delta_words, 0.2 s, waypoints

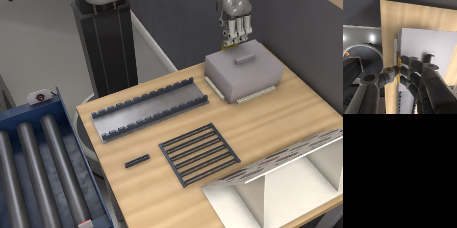R 209 750 1014, 5 99 -13, 44 -14 -89, 0, tips 0 -12 175, 30 8 178, 0 8 178, -30 8 177. Base. Camera 1714, -1 75 66, 100 1 0

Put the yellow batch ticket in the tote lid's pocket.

R left 2 down 7 tipaway 0t500511495i500494498m500494498r500494498 B500500500
